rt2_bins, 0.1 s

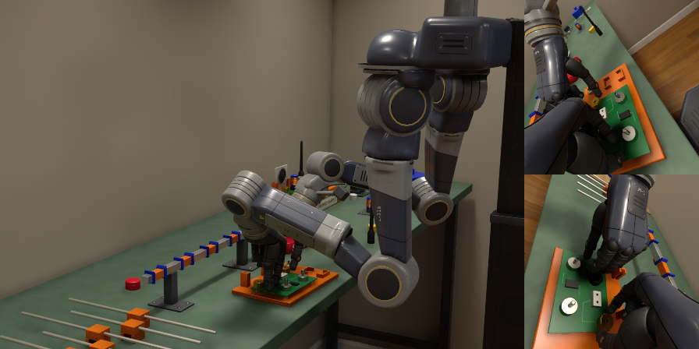R 373 27 38, 0 0 -100, 51 86 0, 14, tips 16 26 124, 15 66 125, 7 45 70, -10 42 62, -21 40 56. L 347 127 36, 1 -1 -100, -12 99 -1, 4, tips 15 -33 124, 16 -60 125, 6 -44 74, -10 -40 66, -21 -39 60. Base. Camera -312 1389 533, 47 -86 -19, -88 -48 1

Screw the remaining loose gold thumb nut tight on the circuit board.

0 128 128 128 128 128 128 226 123 131 128 132 125 128 128 128 128 128 128 128 128 128 128 128 128 128 128 128 128 224 128 128 128 128 128 128 128 128 128 128 128 128 128 128 128 128 128 128
